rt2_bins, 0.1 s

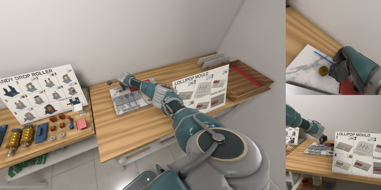R 728 -264 16, 0 -2 -100, 96 -27 1, 5, tips 18 32 106, 18 62 107, 6 43 74, -10 40 66, -21 39 59. Base. Head -34 51. Camera 118 -46 699, 52 -35 -78, -56 -83 0

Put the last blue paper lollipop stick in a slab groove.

0 128 128 128 128 128 128 253 128 128 128 128 128 128 128 128 128 128 128 128 128 128 128 128 128 128 128 128
